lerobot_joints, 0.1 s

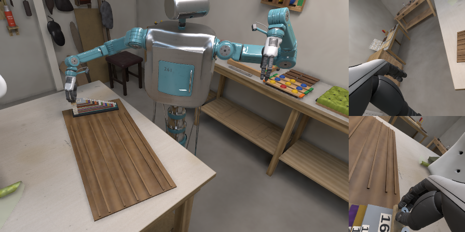R joints -47 46 54 98 89 -58 -44, 242 -592 127, 0 1 -100, 99 15 1, 9, tips 17 34 124, 24 55 125, 6 60 126. L joints 21 88 38 121 98 -106 32, 315 411 510, 0 0 -100, -100 0 0, 96, tips 15 12 123, 21 -106 124, 4 -106 125. Torso joints 381. Base. Camera 1312 241 937, -79 -15 -59, -23 97 5
{"right_j1.pos": -47.4, "right_j2.pos": 45.9, "right_j3.pos": 53.6, "right_j4.pos": 97.7, "right_j5.pos": 88.7, "right_j6.pos": -58.1, "right_j7.pos": -43.5, "right_grip.pos": 9, "right_thumb_x.pos": 17.4, "right_thumb_y.pos": 33.9, "right_thumb_z.pos": 123.9, "right_index_x.pos": 23.7, "right_index_y.pos": 55.0, "right_index_z.pos": 124.8, "right_middle_x.pos": 5.8, "right_middle_y.pos": 60.4, "right_middle_z.pos": 125.9, "left_j1.pos": 21.1, "left_j2.pos": 88.1, "left_j3.pos": 38.0, "left_j4.pos": 121.5, "left_j5.pos": 98.2, "left_j6.pos": -106.0, "left_j7.pos": 31.9, "left_grip.pos": 100, "left_thumb_x.pos": 15.1, "left_thumb_y.pos": 12.0, "left_thumb_z.pos": 123.1, "left_index_x.pos": 21.2, "left_index_y.pos": -105.7, "left_index_z.pos": 124.2, "left_middle_x.pos": 4.1, "left_middle_y.pos": -106.2, "left_middle_z.pos": 125.3, "t1.pos": 381.4, "forward.pos": 0.0, "left.pos": 0.0, "turn_left.pos": 0.0}

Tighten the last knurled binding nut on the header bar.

{"right_j1.pos": -47.7, "right_j2.pos": 46.0, "right_j3.pos": 53.7, "right_j4.pos": 98.2, "right_j5.pos": 87.6, "right_j6.pos": -57.8, "right_j7.pos": -41.8, "right_grip.pos": 12, "right_thumb_x.pos": 16.4, "right_thumb_y.pos": 31.9, "right_thumb_z.pos": 123.9, "right_index_x.pos": 23.7, "right_index_y.pos": 56.4, "right_index_z.pos": 124.8, "right_middle_x.pos": 5.8, "right_middle_y.pos": 60.8, "right_middle_z.pos": 125.7, "left_j1.pos": 21.1, "left_j2.pos": 88.2, "left_j3.pos": 37.9, "left_j4.pos": 121.5, "left_j5.pos": 98.2, "left_j6.pos": -106.0, "left_j7.pos": 31.9, "left_grip.pos": 100, "left_thumb_x.pos": 15.1, "left_thumb_y.pos": 12.0, "left_thumb_z.pos": 123.1, "left_index_x.pos": 21.2, "left_index_y.pos": -105.7, "left_index_z.pos": 124.2, "left_middle_x.pos": 4.1, "left_middle_y.pos": -106.2, "left_middle_z.pos": 125.3, "t1.pos": 381.4, "forward.pos": 0.0, "left.pos": 0.0, "turn_left.pos": 0.0}
